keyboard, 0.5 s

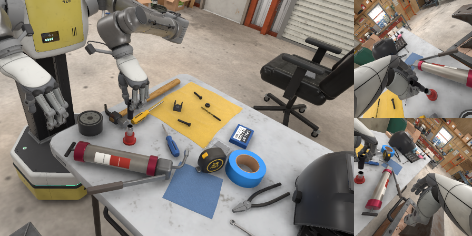R -258 424 483, 1 100 -6, 89 -4 -46, 70, tips 12 8 134, 25 94 136, 7 94 135, -11 95 132. L -76 496 658, 0 100 0, -74 0 67, 15, tips 16 -34 134, 25 -65 135, 7 -65 136, -11 -59 131. Camera 1405, 9 63 77, 99 -15 0

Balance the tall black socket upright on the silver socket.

L> d1 f29 s2 x15
